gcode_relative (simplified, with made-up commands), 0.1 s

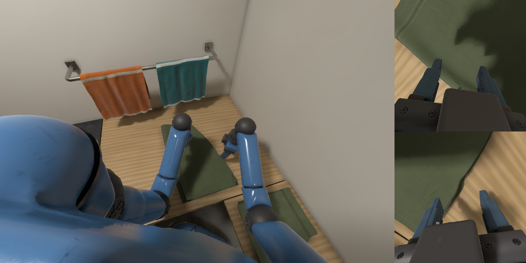R 528 78 731, 3 23 -97, 99 10 6, 61. L 485 303 734, 20 21 -96, -28 -92 -26, 59. Base. Head 25 52. Camera 99 32 1405, 56 26 -79, 42 -91 0

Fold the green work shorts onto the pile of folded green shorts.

T1 G91 G1 X0.3 Y6.8 Z-1.9 A-0.9 B-0.5 C3.6 S61.5
T2 G91 G1 X-10.7 Y-1.6 Z-3.4 A-0.2 B0.8 C-2.9 S64.0
